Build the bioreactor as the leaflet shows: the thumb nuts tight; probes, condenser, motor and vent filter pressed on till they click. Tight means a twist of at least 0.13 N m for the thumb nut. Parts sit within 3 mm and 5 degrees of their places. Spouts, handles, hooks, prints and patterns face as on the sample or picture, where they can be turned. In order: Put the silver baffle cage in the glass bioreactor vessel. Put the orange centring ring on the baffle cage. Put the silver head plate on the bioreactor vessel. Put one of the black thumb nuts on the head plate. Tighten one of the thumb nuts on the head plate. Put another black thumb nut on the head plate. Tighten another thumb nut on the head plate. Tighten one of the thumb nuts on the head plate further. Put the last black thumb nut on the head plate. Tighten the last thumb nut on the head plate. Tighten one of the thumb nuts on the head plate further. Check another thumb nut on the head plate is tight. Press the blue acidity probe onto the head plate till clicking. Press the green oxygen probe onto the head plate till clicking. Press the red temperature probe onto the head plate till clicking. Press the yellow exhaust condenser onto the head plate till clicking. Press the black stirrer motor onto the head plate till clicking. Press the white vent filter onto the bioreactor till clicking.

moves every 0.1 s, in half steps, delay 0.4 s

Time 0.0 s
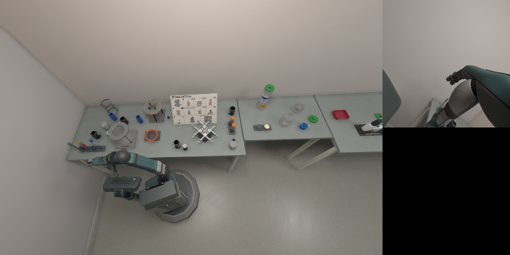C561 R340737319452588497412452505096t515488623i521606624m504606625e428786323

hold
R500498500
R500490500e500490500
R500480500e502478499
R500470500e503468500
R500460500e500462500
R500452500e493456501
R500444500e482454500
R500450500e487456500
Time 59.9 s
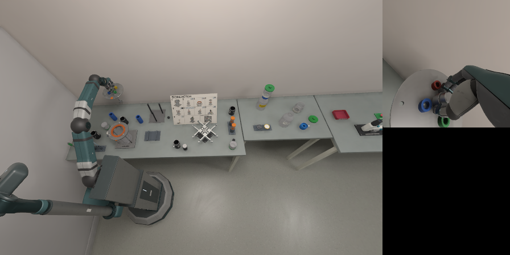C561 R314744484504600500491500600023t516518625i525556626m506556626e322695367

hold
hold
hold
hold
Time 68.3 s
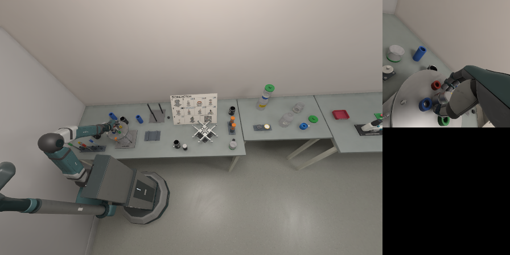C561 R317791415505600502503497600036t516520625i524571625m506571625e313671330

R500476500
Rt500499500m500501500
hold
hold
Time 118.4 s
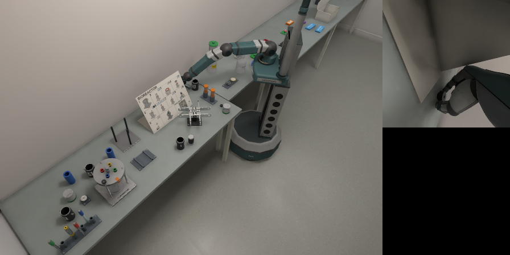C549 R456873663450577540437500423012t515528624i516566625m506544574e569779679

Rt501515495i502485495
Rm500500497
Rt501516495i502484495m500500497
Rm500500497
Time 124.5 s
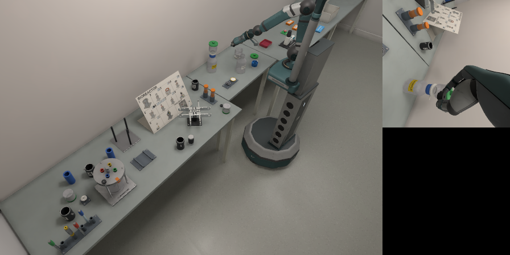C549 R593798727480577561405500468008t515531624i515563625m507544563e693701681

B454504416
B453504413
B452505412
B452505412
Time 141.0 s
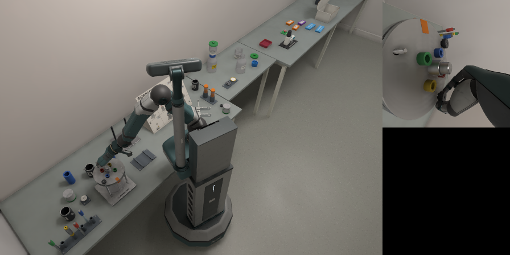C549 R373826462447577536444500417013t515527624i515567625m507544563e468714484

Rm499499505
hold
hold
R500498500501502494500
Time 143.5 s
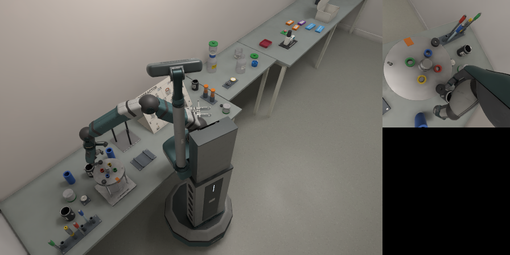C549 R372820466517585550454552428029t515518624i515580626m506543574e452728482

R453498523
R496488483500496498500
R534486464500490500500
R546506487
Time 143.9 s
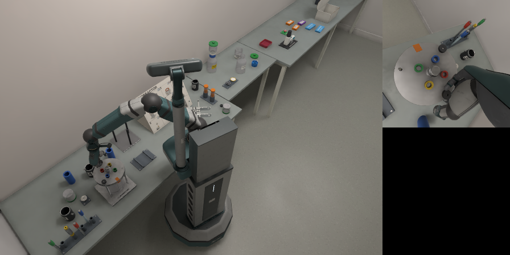C549 R377821463516585551457552426027t515517624i515576626m506543574e455725481

R511518523500504500500
R457510544500512500500
R451496523500508500500
R494488483500496498500
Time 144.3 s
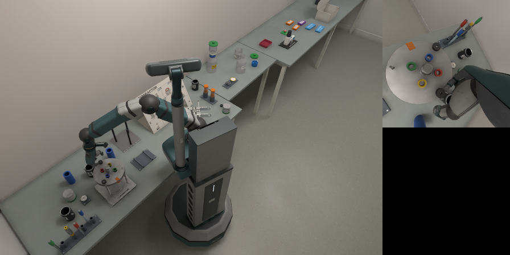C549 R373819463516585551457552427027t515517624i515577626m506543574e454726480

R534488464500490500500
R546506487
R511518523500504500500
R457510544500510500500
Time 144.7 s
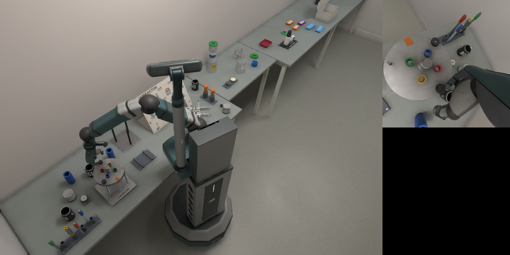C549 R371821466518585550454552428028t515517624i515578626m506543574e452728482

R451496523
R496488483500496498500
R536488464500490500500
R546506487500496500500
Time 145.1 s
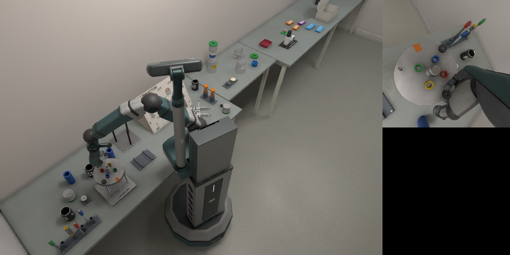C549 R377821464516585551457552427028t515517624i516579626m506543574e455725481

R510518523500504500500
R457510544500510500500
R441502540500510500500
R464504532
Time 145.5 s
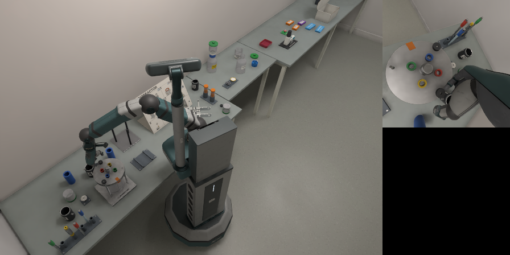C549 R373819463516585551457552427027t515517624i515577626m506543574e454726480

R491500511500502500500
hold
R500500500
R510494485500496500500
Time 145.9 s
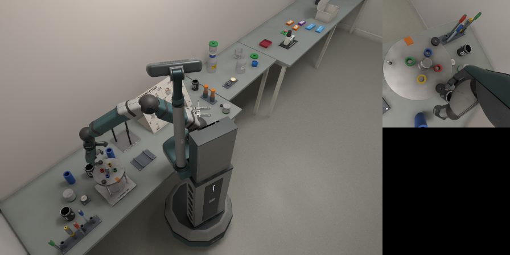C549 R370821467518585550454552428028t515517624i515578626m506543574e451728482

R531482453500490500500
R545486453500490500500
R544508487
R510520523500504500500
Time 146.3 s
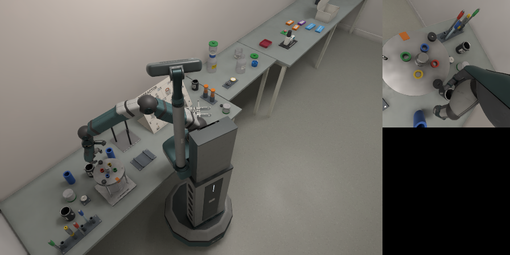C549 R369821469518585550453552429027t515517624i515576626m506543574e450729483

R459510542500510500500
R453498523500506498500
R496488483500496498500
R534488464500490500500
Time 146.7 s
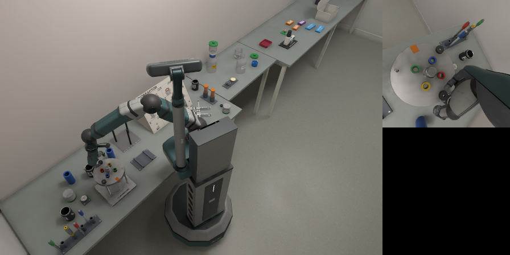C549 R377820462515585551457552426027t515517624i515576626m506543574e456725481

R546504485500496502500
R511518523500504500500
R457510544500510500500
R451496523500506500500
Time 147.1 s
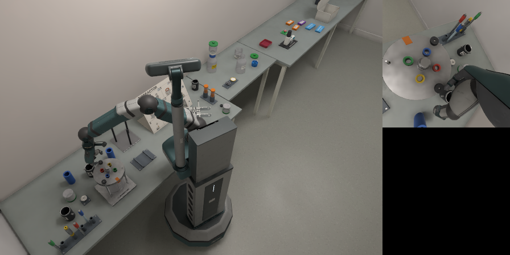C549 R371821466518584550455553428028t515517624i515577626m506543574e453728481

R496488483500496498500
R534488464500492500500i500497500
R546506487i500499500
R511518523500504500500
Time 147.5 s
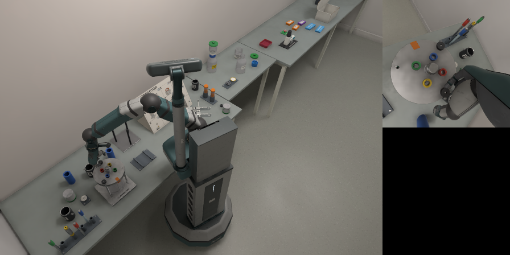C549 R374821465516585551455552427030t515517624i516582626m506543574e454726481

R457510544500510498500
R451496523500506500500
R494488485500496498500
R536488464500490500500
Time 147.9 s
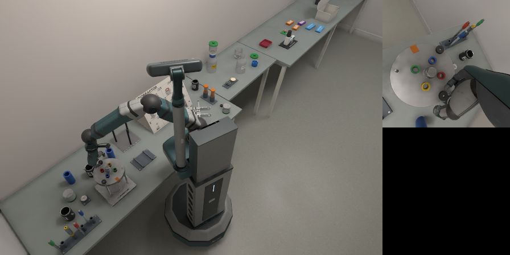C549 R377820462515585551457552426027t515517624i515576626m506543574e455725481

R546506487500496502500
R510518523500504500500
R457510544500510498500
R453496523
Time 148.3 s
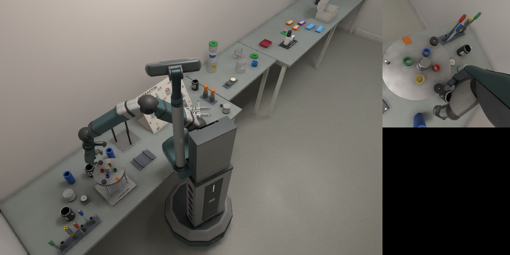C549 R372820465517585551456553427027t515517624i515577626m506543574e452728481

R496488483500496500500
R534488464500490500500
R546506487500496500500
R510518523500504500500
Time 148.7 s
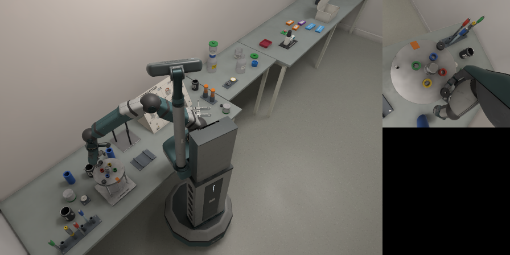C549 R374821465517585551455552427030t515517624i516582626m506543574e453727481

R457510544500510500500
R453496523500506500500
R494488483500496498500
R534488464500490500500
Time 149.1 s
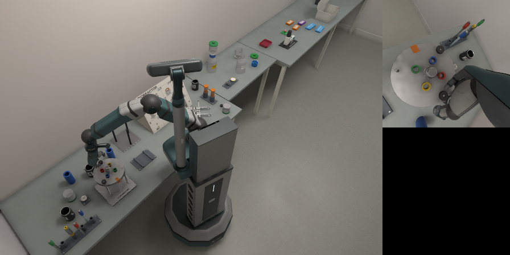C549 R376820462516584551458553426027t515517624i515576626m506543574e455725480

R546506487500496502500
R511518523500504500500
R457510544500510498500
R451496523
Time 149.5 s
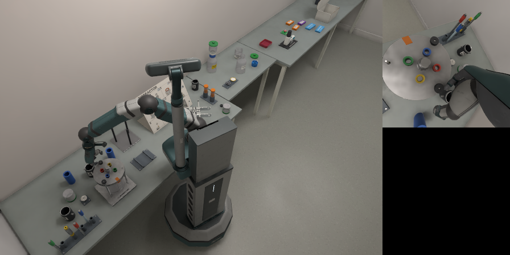C549 R372821465517585551456553427027t515517624i515577626m506543574e452728481

R496488483500496500500
R536486464500490502500
R546504487500496500500
R510520523500504500500
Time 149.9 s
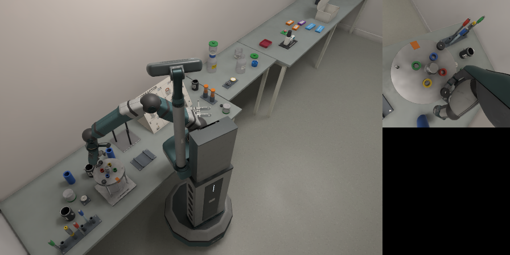C549 R374821465517585551455552427030t515517624i516582626m506543574e453727481

R457512544500510500500
R451496523500506500500
R492488483500496498500
R530488463500492500500
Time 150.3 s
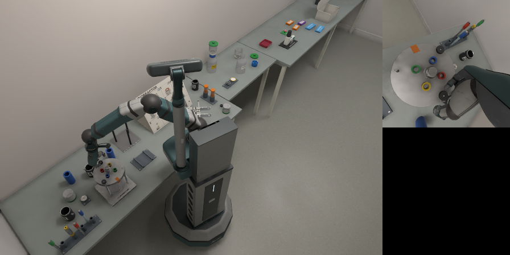C549 R377820462515585551457552426027t515517624i515576626m506543574e455725480

R544506485
R520518518500502500500
R480510532500506500500
R465500526500506500500i499499500
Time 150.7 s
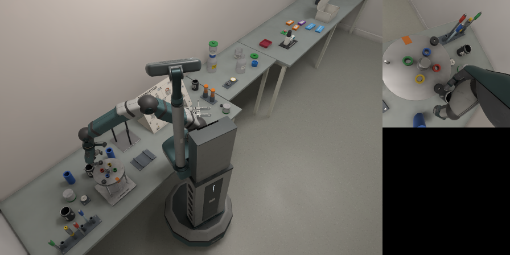C549 R371821466517585550455552428028t515517624i515577626m506543574e452728481

hold
R488502517i498495499
Ri498494499
Ri497493499
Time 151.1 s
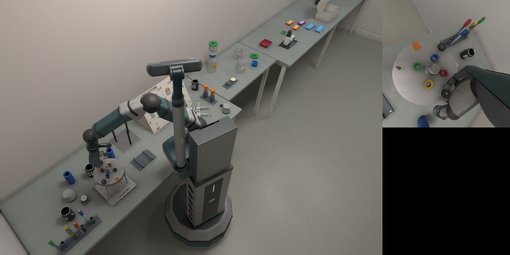C549 R377822464516585551457552427028t515517624i517578626m506543574e454726481

R496498500500500500500i497492499
R503486476500496500500i497491499
R515488475500494500500
R530506497500498500500i499497500
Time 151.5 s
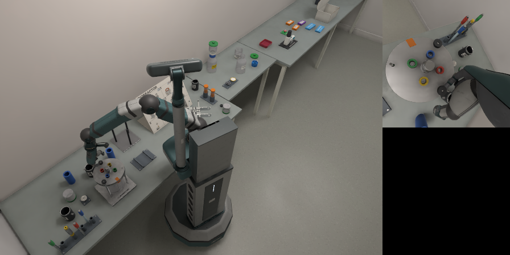C549 R373822465517584551456553427029t515517624i517581625m506543574e453727481

R513516524500504500500i500502501m500501500
R470510539500508500500i501503501
R457500523
R483488490500498500500
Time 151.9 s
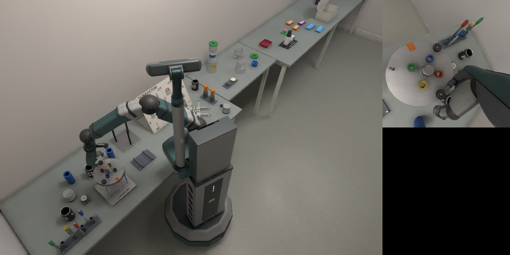C549 R374820462516584551458553426026t515517624i514573625m506543574e454726480

R514490479500494502500
R537508492
R520516516500502500500
R480510532500508500500
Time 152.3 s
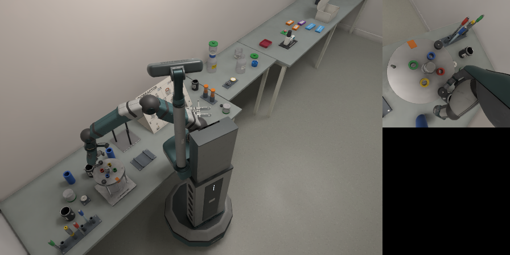C549 R374821464517584551456553427028t515518624i518578626m506544574e452728481

R465502526500508500500
R471502523
Ri495497499
Ri495496499
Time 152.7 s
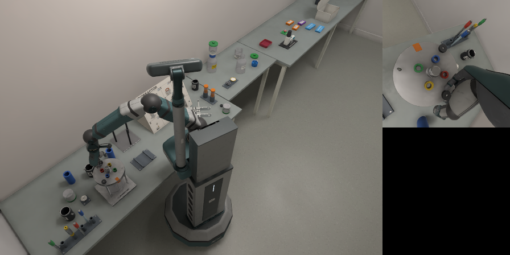C549 R377822463515585551458552426027t515518624i515576626m506544574e455725481

R488504519i494495499
R489490513
R494466501i493494499
R505450476498498502500i494493499
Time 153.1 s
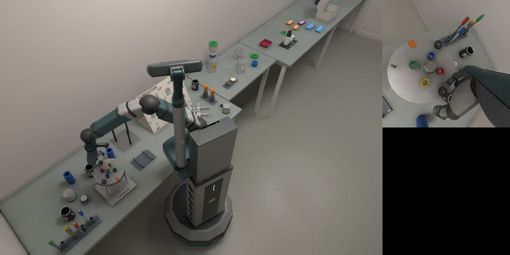C549 R374822464518584551456553427029t515518624i519579626m506544574e453727481

R525450438498492500500i498495500
R538464408500488500500i501500500
R541482398500486500500
R541498398498486500500i501501500
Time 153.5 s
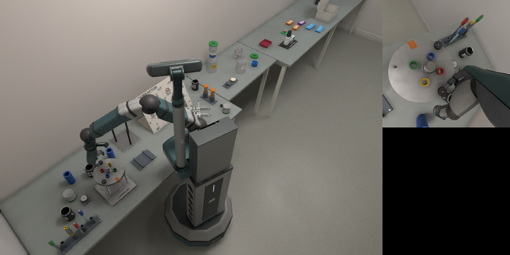C549 R374820464518584551456553427029t515518624i517580625m506544574e454726481

R543512400498486500500
R538526416500490500500
R524540442500494500500
R517546478
